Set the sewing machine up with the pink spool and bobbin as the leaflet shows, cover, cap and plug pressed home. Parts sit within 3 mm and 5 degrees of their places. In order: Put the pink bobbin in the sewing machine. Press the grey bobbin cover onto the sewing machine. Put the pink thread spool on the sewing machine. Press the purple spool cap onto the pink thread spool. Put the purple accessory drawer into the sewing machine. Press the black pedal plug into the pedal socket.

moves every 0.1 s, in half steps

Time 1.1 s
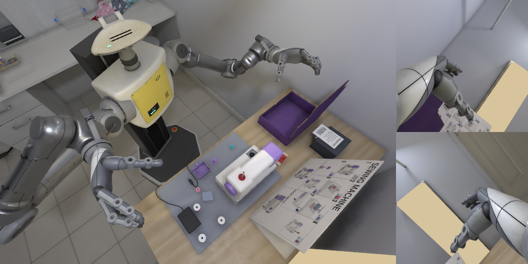C559 R469592277598510484486480403103t509490633i525612635m507613635r489613631e360629265 L578621383494502400408539506104t509510633i525388635m507387635r489387631e532702482

R498498502 L498498502
R498496502 L498494502
R498488502e500488500 L498486502e500488498
R497476504e500476500 L500476502e498478500
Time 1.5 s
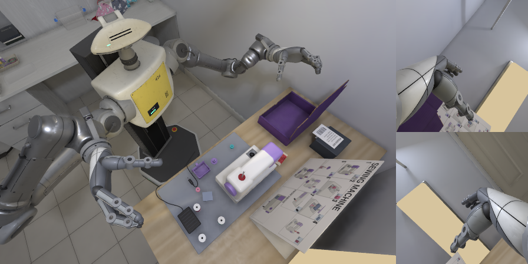C559 R469590277598510484486480403103t509490633i525612635m507613635r489613631e360628265 L578619383494502400408539506104t509510633i525388635m507387635r489387631e532701482

R497466504e500464500 L497466504e498468500
R497456504e500456502 L497458504e500460500
R498448502e498448502 L498448502e504452499
R498444502e497444504 L500444502e506448497
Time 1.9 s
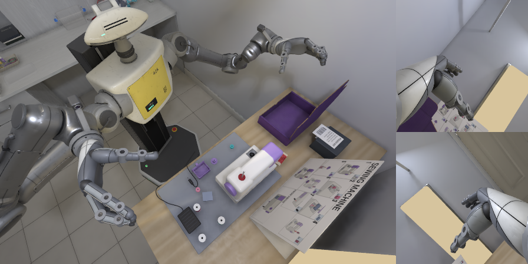C559 R469582277598510484486480403103t509490633i525612635m507613635r489613631e360619266 L578611383494502400408539506104t509510633i525388635m507387635r489387631e532692482

R498450502e500450502 L500450502e504454499
R498454502e500456500 L500456502e502458498
R498460502e500460500 L498460502e498462498
R498456502e500456500 L498456502e500458498
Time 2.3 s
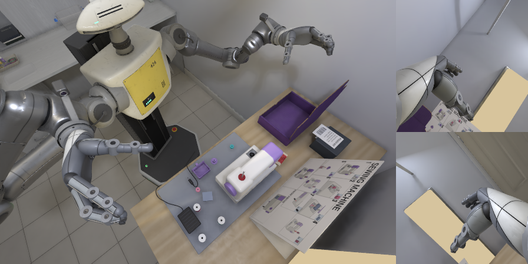C559 R469571277598510484486480403103t509490633i525612635m507613635r489613631e360609266 L578600383494502400408539506104t509510633i525388635m507387635r489387631e533683481

R498456502e500456500 L498456502e500458500
R498456502e500456500 L497458504e500458500
R497456504e500456500 L497458504e500460498
R497458504e500458500 L500458502e500460498
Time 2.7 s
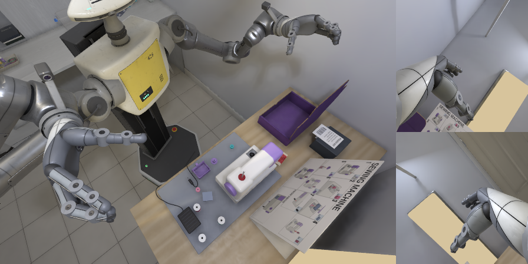C559 R469562277598510484486480403103t509490633i525612635m507613635r489613631e360600266 L578592383494502400408539506104t509510633i525388635m507387635r489387631e533674482

R498458502e500458500 L500458502e500460498
R498458502e500458500 L498458502e500460500
R498460502e500458500 L498460502e498462500
R498456502e500456500 L498456502e500458498
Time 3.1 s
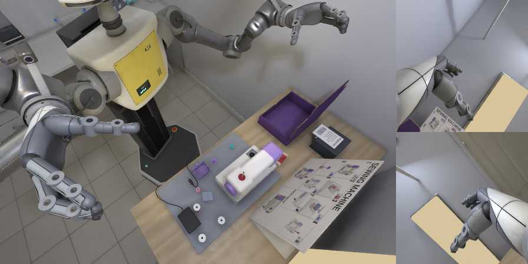C559 R469554277598510484486480403103t509490633i525612635m507613635r489613631e360591266 L578583383494502400408539506104t509510633i525388635m507387635r489387631e533665482

R498454502e500454500 L497454504e500456498
R497454504e500454500 L497454504e500456500
R497458504e500458500 L498460502e498460500
R498466502e500464498 L500466502e496464499
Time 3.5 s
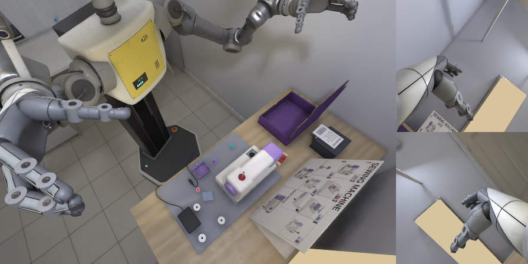C559 R469544277598510484486480403103t509490633i525612635m507613635r489613631e360581266 L578574383494502400408539506104t509510633i525388635m507387635r489387631e533655482

R498476502e500474498 L500474502e494474499
R498486502e500486498 Le496486499
L498494502
hold
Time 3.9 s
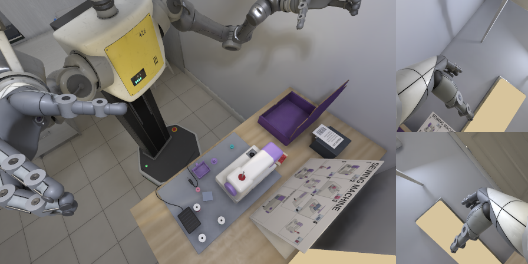C559 R469541277598510484486480403103t509490633i525612635m507613635r489613631e360578265 L578571383494502400408539506104t509510633i525388635m507387635r489387631e532652482

hold
hold
L497500504
R497498504 L500520502506498501500
L504566499518494504500e485498536
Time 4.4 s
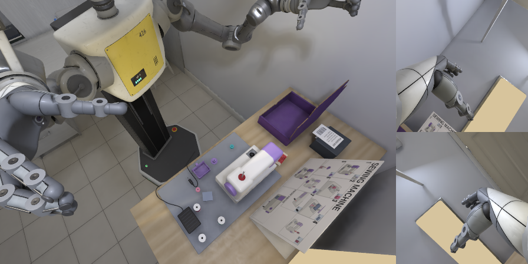C559 R469541277598510484486480403103t509490633i525612635m507613635r489613631e360578265 L578572383494502400408539506104t509510633i525388635m507387635r489387631e531652483

L506626501535490511500e470494571
L504686513548488517500e456486599
L493734533560488520500e444474617
L474762559567488523500e435460624
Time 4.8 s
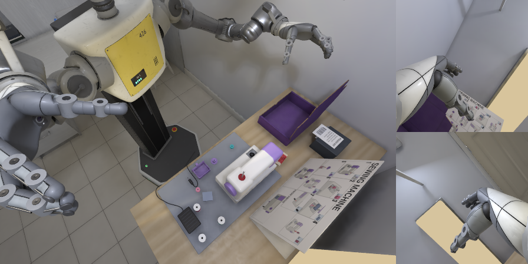C559 R469541277598510484486480403103t509490633i525612635m507613635r489613631e360578265 L579612386501536407404526509104t509510633i525388635m507387635r489387631e522650502

L452762582569490524500e436444616
L436738598565494523500e444434601
L432692602556496522500e455436581
L442636585542498516500e470446554
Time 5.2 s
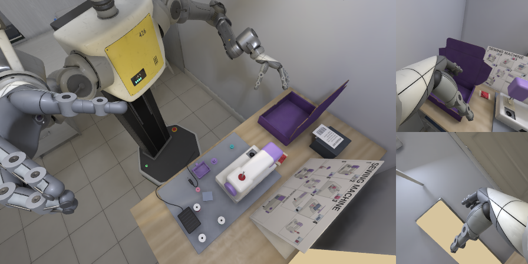C559 R469541277598510484486480403103t509490633i525612635m507613635r489613631e360578265 L567665407497574433401506511104t509510633i525388635m506387635r489387631e508639525

L462576553525500509500e488462529
L485528520e501480510
L495502503504500503500e506492501
Le506498497
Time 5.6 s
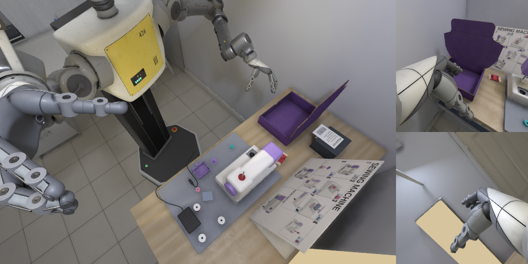C559 R469541277598510484486480403103t509490633i525612635m507613635r489613631e360578265 L562676414494581441401500510104t509510633i525388635m506387635r489387631e506634529

hold
hold
Li499500500m500507500r500502500
Li496500500m499528494r499521500
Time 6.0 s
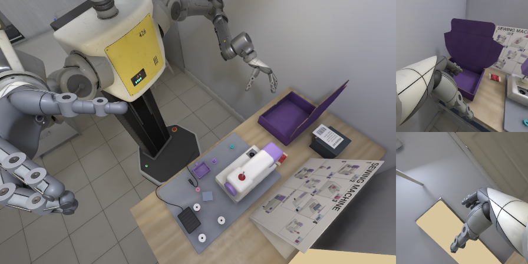C559 R469541277598510484486480403103t509490633i525612635m507613635r489613631e360578265 L562675414494581442401500510104t509510633i525388635m506389635r489387631e506634529

Li493500500m499553474r499555485
Li493500500m500553452r500561458
Lm501530459r501541445
Lm501509479r502513460
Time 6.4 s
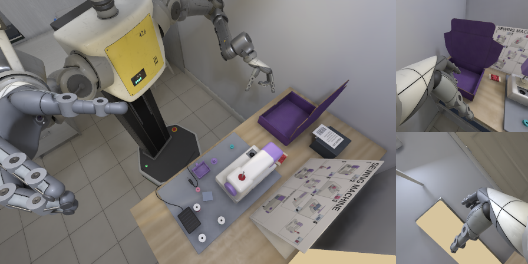C559 R469541277598510484486480403103t509490633i525612635m507613635r489613631e360578265 L562675414494581442401500510075t509510633i517389635m506449596r488452600e506634529

Lm501502492
Lm500501494r500500495
Lr500500498 B500500499
B497504491
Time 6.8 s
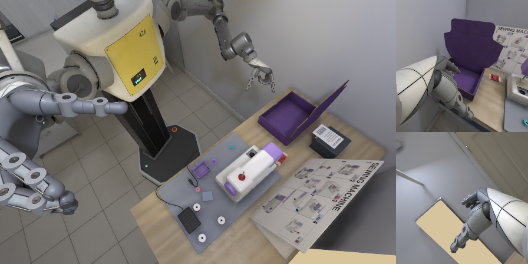C559 R469541277598510484486480403103t509490633i525612635m507613635r489613631e360578265 L562675414494581442401500511074t509510633i516388634m506453581r489457572e506634529

B491510475
L497498504 B486517458
B482522445
B479526437
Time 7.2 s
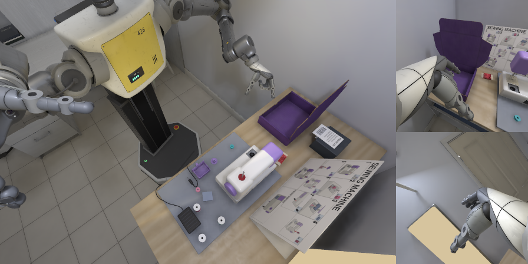C559 R452541279596510473475480405103t509490633i525612635m507613635r489613631e342578281 L560675405487581443402500522074t509510633i516388634m506453580r489457571e518634526

B478527434
B479526437
B482523444
B486517456
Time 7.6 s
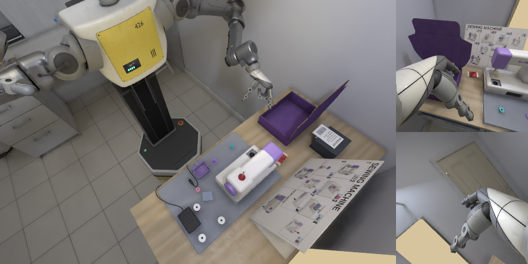C559 R425541289589510456458480411103t509490633i525612635m507613635r489613631e318578310 L554675392477581446408500539074t509510633i516388634m506453580r489457571e535635518

B492510473
B497504490
hold
hold
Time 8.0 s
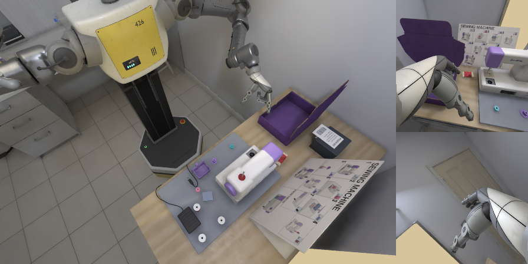C559 R419541292587510451454480414103t509490633i525612635m507613635r489613631e312578318 L553675388474581447410500544074t509510633i516388634m506453580r489457571e540635515

hold
hold
hold
hold
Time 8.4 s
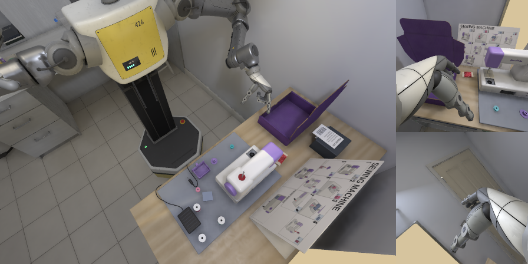C559 R418541292587510451454480414103t509490633i525612635m507613635r489613631e312578318 L553675388474581447410500544074t509510633i516388634m506453580r489457571e540634515

hold
hold
hold
hold
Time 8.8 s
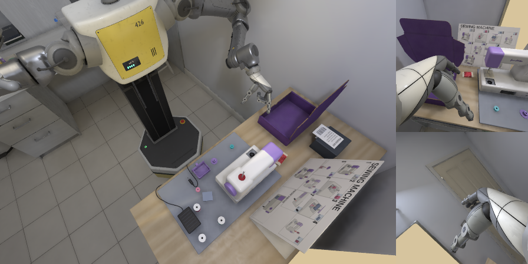C559 R419541291587510451454480414103t509490633i525612635m507613635r489613631e312578318 L553675388474581447410500544074t509510633i516388634m506453580r489457571e540634515

R501502504502498498500
R512510504507492495500
R524520503514484490500
R534530505521476483500e506532489
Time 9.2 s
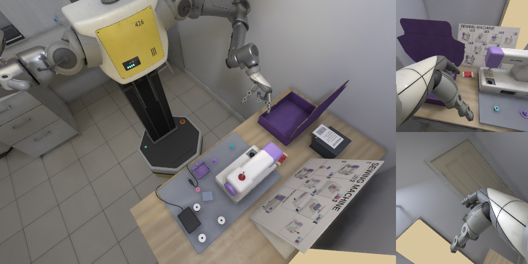C559 R422544292590509457459486410103t509490633i525612635m507613635r489613631e313580317 L553675388474581447410500544074t509510633i516388634m506453580r489457571e540634515

R541538510530470476500e508540487
R550546517538464471500e510550483
R557548524547458464500e510558483
R558548532556454457500e517572482
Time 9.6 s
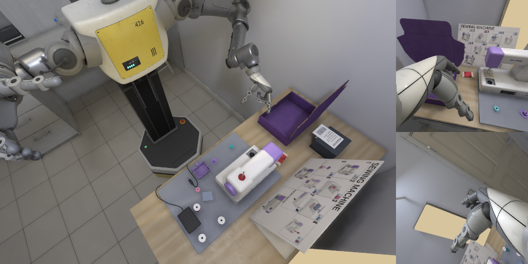C559 R433553296598496483484519403103t509490633i525612635m507613635r489613631e315590314 L553675388474581447410500544074t509510633i516388634m506453580r489457571e540634515

R557544540567450453500e523580483
R557536544578446446500e524586485
R550526545591444440500e530592490
R539516542602444435500e529600496
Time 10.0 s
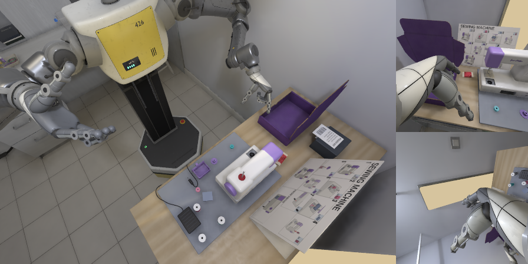C559 R446559305590458507535564432103t509490633i525612635m507613635r489613631e320608310 L553675388474581447410500544074t509510633i516388634m506453580r489457571e540634515

R526506532610444432500e532604502
R514500514621444430500e539610507
R505500491629444429500e546612514
R498506467633444425500e552612521
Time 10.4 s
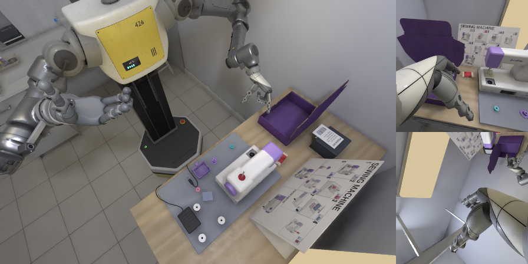C559 R448558306553419473584546528103t509490633i525612635m506613635r489613631e328630311 L553675388474581447410500544074t509510633i516388634m506453580r489457571e540634515

R491522446636448424500e554614532
R492546428640450422500e561614539
R495572415640454420500e568612546
R500604411638460420500e571608554
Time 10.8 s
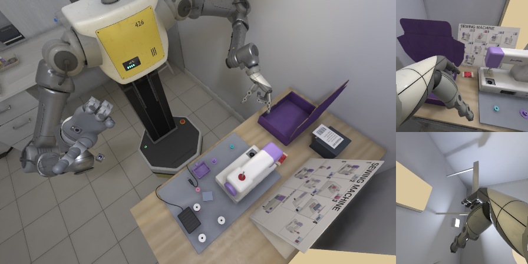C559 R446572286533455417564446554103t509490633i525612635m506613635r489613631e340652319 L553675388474581447410500544074t509510633i516388634m506453580r489457571e540634515

R509634417634468419500e569598560
R517662432630476421500e568586566
R526680455625484426500e565576567
R533692480620494434500e565568569
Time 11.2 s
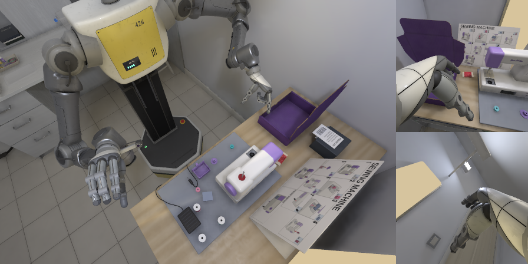C559 R451610273542521412511402483103t509490633i525612635m506613635r489613631e353671332 L553675388474581447410500544074t509510633i516388634m506453580r489457571e540634515

R537696507613502441500e565560567
R540690534604510450500e564550567
R541678556594514458500e560542563
R536658574585518467500e556534560
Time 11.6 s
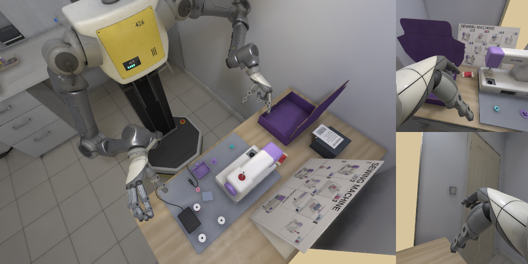C559 R461651282553559439476442422103t509490633i525612635m506613635r489613631e366682347 L553675388474581447410500544074t509510633i516388634m506453580r489457571e540634515

R531638581576518476500e551526553
R527616582567518483500e546520549
R519594579556516489500e541516542
R514572573543514494500e534512533
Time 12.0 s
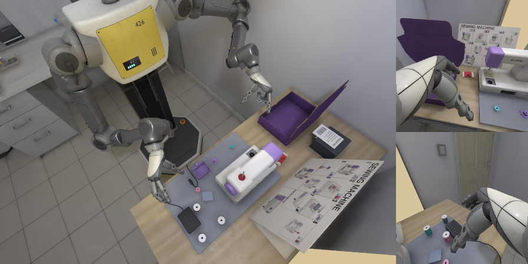C559 R466673299556573461461482410103t509490633i525612635m506613635r489613631e375687358 L553675389474581447410500544074t509510633i516388634m506453580r489457571e540634515

R510552560533512496500e527508526
R506536545524508499500e522504519
R502522527516504500500e515502510
R498508512e508500501
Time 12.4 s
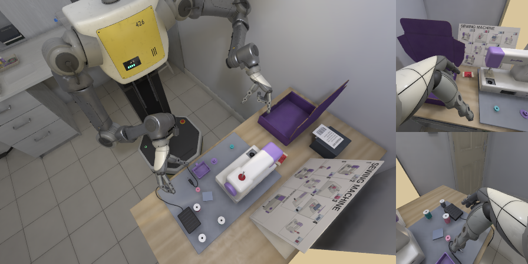C559 R469683309555578472455499411103t509490633i525612635m506613635r489613631e379689363 L553675389474581447410500544074t509510633i516388634m506453580r489457571e540634515

R498500502
hold
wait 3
R496498499
R494498499
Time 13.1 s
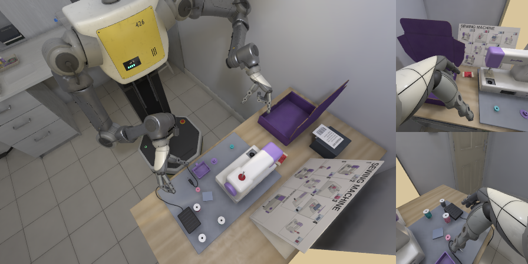C559 R469683309555579472455500411103t509490633i525612635m506613635r489613631e379689363 L553675388474581447410500544074t509510633i516388634m506453580r489457571e540634515

hold
R496498501
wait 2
R498498500
Ri498500500m499490500r500496501
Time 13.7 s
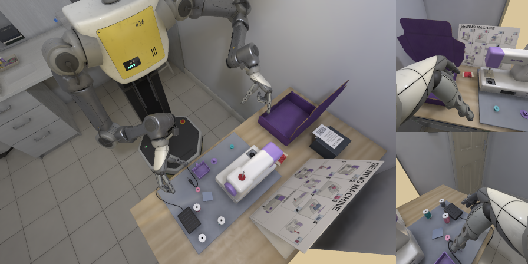C559 R468683309555579472455500411103t509490633i525612635m506613635r489613631e378689363 L553675388474581447410500544074t509510633i516388634m506453580r489457571e540634515

Ri495500500m499463491r499475499
Ri493500500m499442467r499439478
Ri494500499m501452451r501439450
Ri497500500r502466446
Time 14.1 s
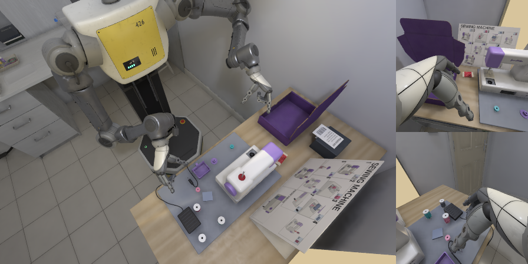C559 R468683309555579472455500411075t509490633i518610635m505553602r488551606e379689363 L553675388474581447410500544074t509510633i516388634m506453580r489457571e540634515

Ri498502499m501494484r502492466
Rm500498493
Rm500499495r500500496
Rm500500496
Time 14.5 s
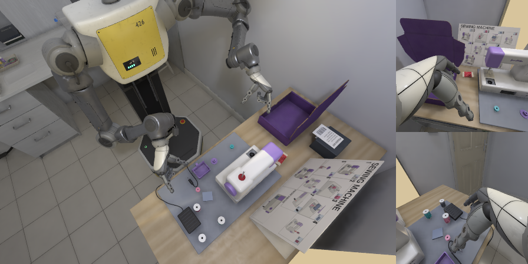C559 R468683309555579472455500411073t509490633i516612634m506547583r490543572e379689363 L553675388474581447410500544074t509510633i516388634m506453580r489457571e540634515

hold
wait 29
R500506500t500503501i500495502 Lt501497501i500505502
R502514500t501506501i500491502 L498496500t501494501i500509502
R502518500t501509501i500489501 Lt502491501i500512501
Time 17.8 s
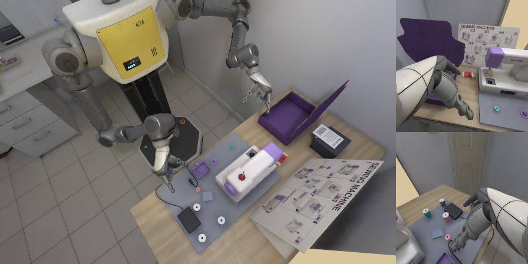C559 R469684309555579472455500411070t509492634i516609635m506547580r489544571e378689363 L553675388474581447410500544071t509508634i516391635m506453580r489457571e540634515

R502518500t502510500i500489500 Lt502490500i500511500
R502518500502500502500t502509499i500491499 L496496501t502491500i500509498
R502520500t501509500i500491500 Lt502491498i500509495
R504524499t501509500i500491500 Lt502491495i500504497
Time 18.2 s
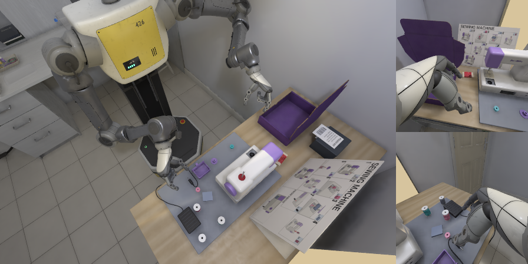C559 R470689309554580473455500411048t511506634i516593635m506547580r489544571e378689364 L553675389474581447410500544047t511494634i517408634m506453580r489457571e540634515

R506528499500498500500t502510500i500490500e492498499 Li500504495
R506532501t502510500i500489500e492498497 Lt501496496
R506532501t502510500i500495500 Lt500495500i500505500
R504532501t501508500i500495500 Lt501483497i501516497m500500497r500499497
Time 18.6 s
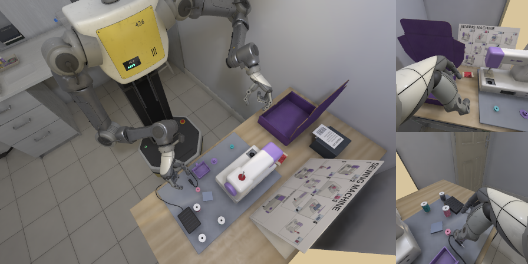C559 R472696309554580473456500410030t513518634i516581636m506547580r489544571e377689365 L553675389474581447410500544037t513486629i517413630m506453580r489457571e540634515

R506530501502498500500t500508499i501487498m500500499r500500499 L498498500t500498499i500502499m501500500r500499500
R506528499t500496500i500498500m501500500r500499500 Lt500492498i501508497m500500498r500500499
R506528499500498502500t500498500i500502500m500500501r500500501 Lt498509500i499490501m500500502r500501502
R506530501t499500500i500502500m500500501r500500501 Lm500500501
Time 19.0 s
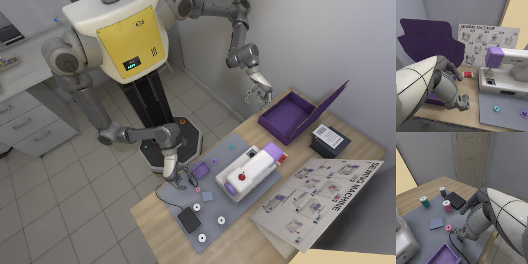C559 R474702309554580474457500410025t514520634i517577635m507547580r489543571e376689366 L553675388474581447410500544026t514479628i517421628m507453579r489457570e540634515

R504528501i499501500e501500496 Lr500500501
R504524499502500500500t500502500
R502518498
R502516500 Lt500500499
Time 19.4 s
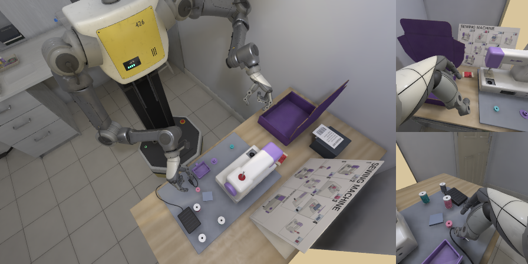C559 R475708309553581475457500410023t514523634i516578635m507547581r489543572e377689366 L553675388474581447410500544037t513486628i516412629m507453580r489457571e540634515

R502514500
R502512500500498500500
R500510500
R498506500
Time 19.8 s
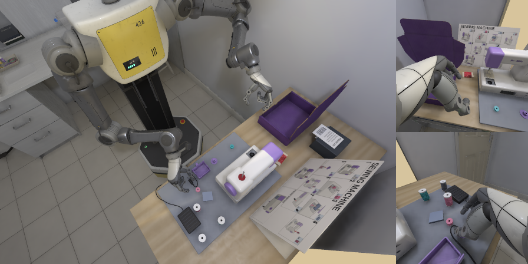C559 R476711309553581475458500409023t514523634i516578635m507547581r489543572e377689366 L553675388474581447410500544037t513486627i516412629m507453580r489457571e540634515

hold
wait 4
L496496501
L494496501
hold
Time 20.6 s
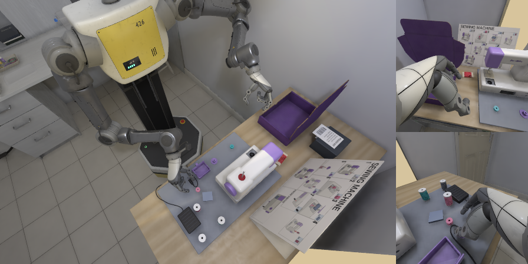C559 R476711309553581475458500409023t514523634i516578635m507547581r489543572e377689366 L553675389474581447410500544037t513486627i516412629m507453580r489457571e540634515

hold
hold
R522508489t500503500i500497500e517490462
R543518480t500504500i500495500e536484446
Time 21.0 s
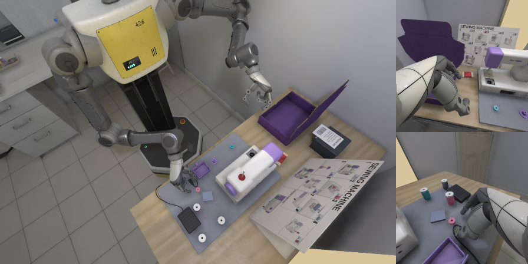C559 R479713307553581475458500409021t514524634i516577635m507547581r489543572e378689363 L553675389474581447410500544037t513486627i516412629m507453580r489457571e540634515

R535520481i500495500e531490468
R515516492t500503500i500495500e515496492
R500510500t500503500i500495500
R498504502t500503500i500495500
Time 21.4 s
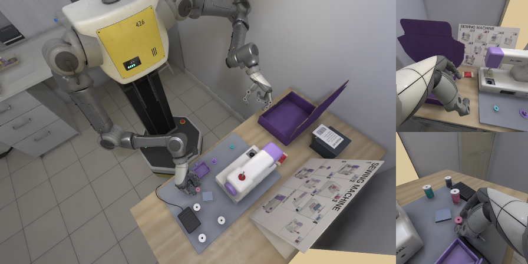C559 R483716305553581475458500409014t515528634i516570636m507547581r489543572e382687359 L553675389474581447410500544037t513486627i516412629m507453580r489457571e540634515

Rt500503500i500495500
Rt501503500i501495500
Rt501504500i501495500
Rt501504500i501495500
